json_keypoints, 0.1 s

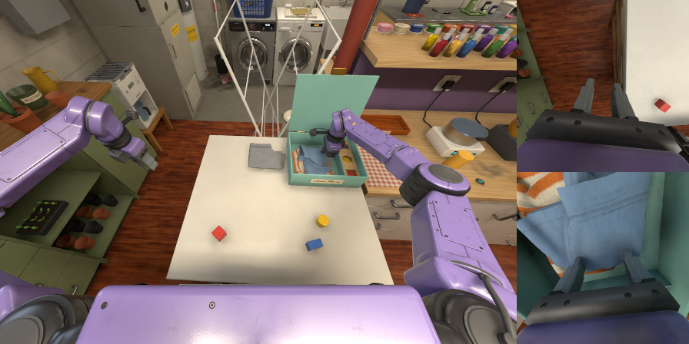R 636 -309 35, 1 0 -100, 99 -10 1, 70. L 479 373 192, 13 -4 -99, -31 -95 -1, 33. Base. Head 0 55. Camera 121 0 651, 57 0 -82, 0 -100 0
{"right": {"points": [635.1, -308.5, 154.9, 591.3, -304.4, 34.7, 680.4, -313.7, 35.2]}, "left": {"points": [463.3, 377.8, 311.1, 470.5, 348.1, 192.1, 487.1, 398.6, 192.3]}, "base": [0.0, 0.0, 0.000], "head": [-0.001, 0.959]}

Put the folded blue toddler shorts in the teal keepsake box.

{"right": {"points": [635.4, -308.9, 175.5, 591.3, -304.9, 55.2, 680.7, -314.3, 55.7]}, "left": {"points": [464.1, 377.8, 310.7, 471.3, 348.1, 191.7, 487.8, 398.5, 191.9]}, "head": [0.001, 0.959]}
